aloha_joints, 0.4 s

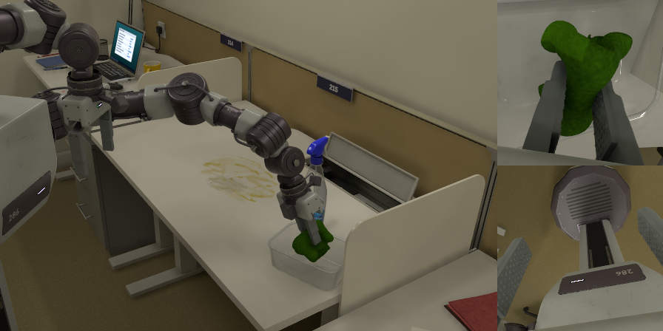R joints 157 12 -101 114 -57 59 -155, 310 -2 357, 0 0 -100, 0 -100 0, 104. L joints 102 15 -120 49 -58 14 0, 743 201 76, 35 -1 -94, 70 -66 27, 23. Torso joints 586. Camera 820 -871 842, -19 86 -46, 98 22 1
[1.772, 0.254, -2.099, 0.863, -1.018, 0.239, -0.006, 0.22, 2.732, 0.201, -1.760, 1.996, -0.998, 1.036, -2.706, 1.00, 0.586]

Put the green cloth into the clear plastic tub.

[1.690, 0.276, -2.090, 0.876, -0.946, 0.172, -0.004, 0.55, 2.732, 0.201, -1.759, 1.997, -0.998, 1.036, -2.704, 1.00, 0.586]
